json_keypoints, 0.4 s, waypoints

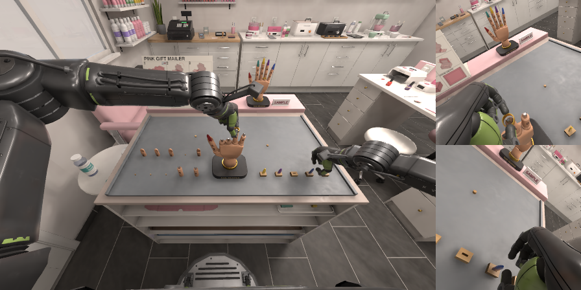R 435 -398 62, -1 0 -100, 100 -10 -1, 8, tips 17 30 106, 18 64 108, 6 43 74, -10 40 66, -21 39 59. L 481 -72 218, -8 -30 -95, -98 19 2, 9, tips 18 -30 106, 18 -63 108, 7 -45 65, -10 -43 57, -22 -41 52. Base. Head -1 46. Camera 103 -4 542, 70 -1 -72, -2 -100 0
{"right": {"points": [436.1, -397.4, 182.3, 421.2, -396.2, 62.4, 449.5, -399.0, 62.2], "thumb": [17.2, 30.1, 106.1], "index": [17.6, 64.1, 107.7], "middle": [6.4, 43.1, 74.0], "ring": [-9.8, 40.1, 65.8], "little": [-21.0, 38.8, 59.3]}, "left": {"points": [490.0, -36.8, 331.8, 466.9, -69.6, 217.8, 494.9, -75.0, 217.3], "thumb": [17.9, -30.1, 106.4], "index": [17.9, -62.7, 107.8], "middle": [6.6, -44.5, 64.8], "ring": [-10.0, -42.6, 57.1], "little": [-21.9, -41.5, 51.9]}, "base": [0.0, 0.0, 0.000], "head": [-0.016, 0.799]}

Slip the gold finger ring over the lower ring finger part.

{"right": {"points": [436.2, -397.2, 182.3, 421.0, -396.1, 62.4, 449.8, -398.9, 62.3], "thumb": [17.1, 30.1, 106.2], "index": [17.3, 63.8, 107.6], "middle": [6.4, 43.2, 74.2], "ring": [-9.9, 40.8, 65.1], "little": [-20.7, 38.6, 59.3]}, "left": {"points": [490.5, -36.9, 311.4, 471.5, -70.6, 197.4, 491.2, -74.4, 197.0], "thumb": [18.2, -32.0, 104.9], "index": [18.7, -57.9, 105.7], "middle": [6.6, -44.6, 64.9], "ring": [-10.1, -42.8, 57.0], "little": [-21.6, -41.5, 51.8]}, "base": [0.1, -0.1, 0.000], "head": [-0.019, 0.799]}
